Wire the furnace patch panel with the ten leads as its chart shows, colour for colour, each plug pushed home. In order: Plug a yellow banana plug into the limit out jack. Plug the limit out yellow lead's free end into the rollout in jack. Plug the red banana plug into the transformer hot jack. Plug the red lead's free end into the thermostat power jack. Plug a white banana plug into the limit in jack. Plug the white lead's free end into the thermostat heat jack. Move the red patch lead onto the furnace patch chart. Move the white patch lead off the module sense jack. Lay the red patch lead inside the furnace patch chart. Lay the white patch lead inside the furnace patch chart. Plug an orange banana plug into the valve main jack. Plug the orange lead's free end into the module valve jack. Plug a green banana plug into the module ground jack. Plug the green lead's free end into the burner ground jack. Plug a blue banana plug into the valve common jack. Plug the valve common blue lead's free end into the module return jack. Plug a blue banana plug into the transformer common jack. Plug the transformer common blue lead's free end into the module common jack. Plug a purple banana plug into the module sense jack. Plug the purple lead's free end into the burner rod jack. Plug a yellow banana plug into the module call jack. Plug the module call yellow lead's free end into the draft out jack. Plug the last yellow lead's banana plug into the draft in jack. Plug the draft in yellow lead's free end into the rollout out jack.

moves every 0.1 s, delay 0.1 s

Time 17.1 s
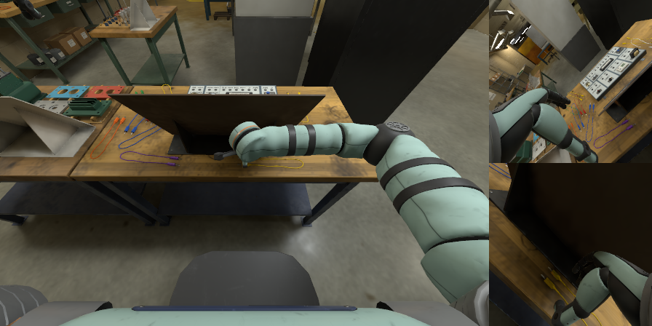C554 R501611338500600499502501600036t512506595i513573595m505537562e575562306 L412517331500600500498500400080t513510603i518411604m503410605e374517261 E500549

hold
hold
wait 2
R502498499
hold
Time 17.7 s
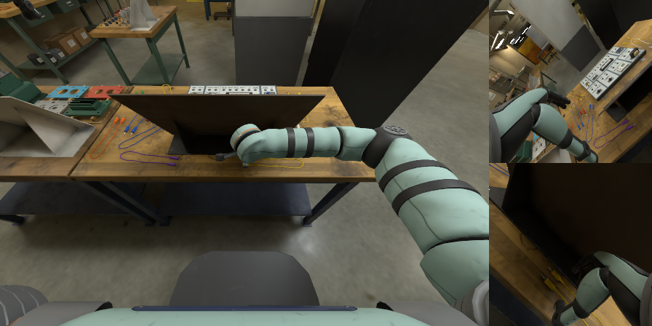C554 R501613340500600500503500600036t512506595i513573595m505537562e575564306 L412517331501600500498500400080t513510603i518411604m503410605e374517262 E500549

hold
hold
R501508503
R500519507
